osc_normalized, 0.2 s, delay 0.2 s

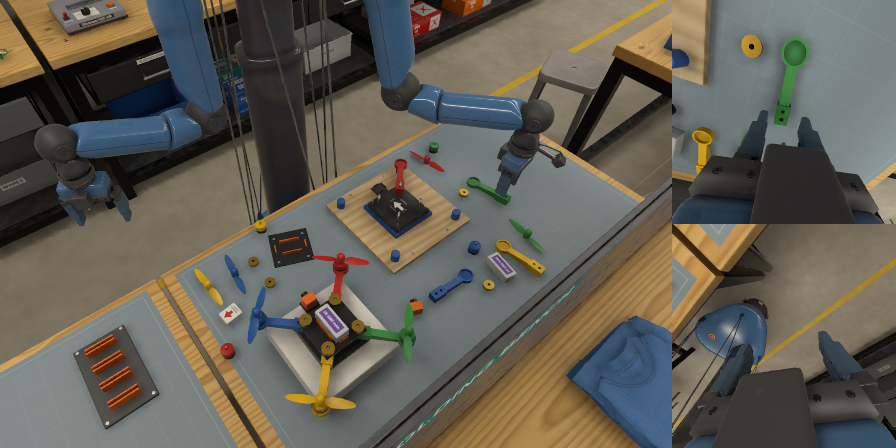R 191 -480 910, 0 0 -100, -17 -98 0, 94. L 344 513 855, 0 0 -100, -51 86 0, 44. Base. Camera 989 -162 1720, -59 19 -78, 30 95 0

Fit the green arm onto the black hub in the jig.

[0.000, 0.000, 0.000, 0.000, 0.000, 0.000, -1.00, 0.001, -0.002, -0.030, 0.000, 0.000, 0.000, 0.06, 0.000, 0.000, 0.000]
